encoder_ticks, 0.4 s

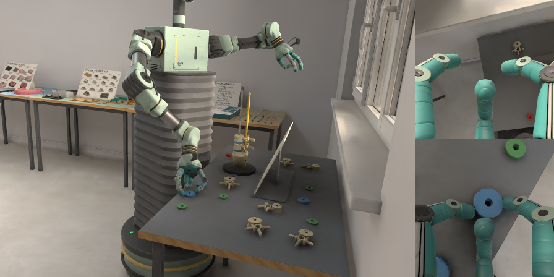R joints 63 35 -117 86 43 -77 -103, 548 -320 2, 52 -37 -77, -75 -63 -21, 37, tips 0 -23 133, 30 19 147, 18 -11 95. L joints 121 75 -104 133 108 -114 -129, 448 409 437, 52 28 -81, 69 -70 20, 50, tips 0 34 139, 39 -23 147, 18 11 95. Torso joints 448. Base. Camera 1461 -1083 523, -71 66 -25, 67 74 5
2770,2445,713,3021,2535,1170,877,37,0,-23,133,30,19,147,18,-11,95,3420,2898,869,3563,3273,752,579,50,0,34,139,39,-23,147,18,11,95,448,0,0,2048

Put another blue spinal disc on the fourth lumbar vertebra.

2809,2472,722,3098,2579,1109,883,34,0,-22,132,28,16,147,18,-11,95,3420,2899,869,3563,3274,752,579,50,0,34,139,40,-23,147,17,11,95,448,0,0,2048
